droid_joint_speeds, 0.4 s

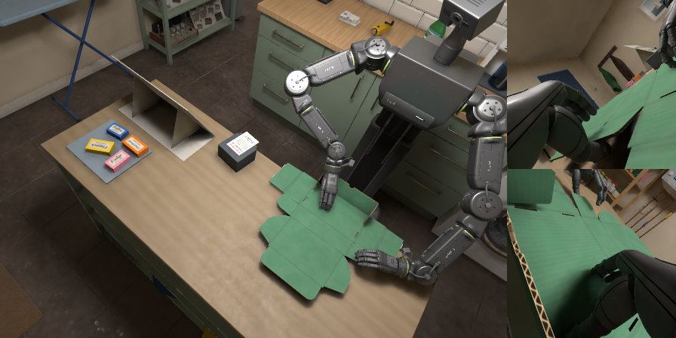R joints 66 38 -112 112 5 -47 81, 439 -46 853, 12 7 -99, 83 55 14, 81, tips 12 -9 103, 17 86 105, 3 91 104, -10 89 102, -24 88 86. L joints 49 36 -84 44 10 59 50, 583 172 877, 33 -68 -65, -29 58 -76, 39, tips 13 -13 105, 17 -65 105, 3 -65 105, -10 -66 102, -23 -68 92. Torso joints 806. Base. Camera 1210 35 1918, -51 -30 -81, -63 77 12

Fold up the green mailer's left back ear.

[0.27, -0.18, -0.14, -0.12, 0.73, 0.00, -0.30, 0.00, 0.000, 0.000, 0.000, 0.000, 0.000, 0.000, 0.000, 0.000, 0.000, 0.000, 0.000, 0.000, 0.000, 0.000, 0.000, 0.27, 0.18, -0.19, 0.80, -0.14, -0.89, 0.27, 0.51, 0.000, 0.000, 0.000, 0.000, 0.000, 0.000, 0.000, 0.000, 0.000, 0.000, 0.000, 0.000, 0.000, 0.000, 0.000, 0.000, 0.000, 0.000, 0.000]
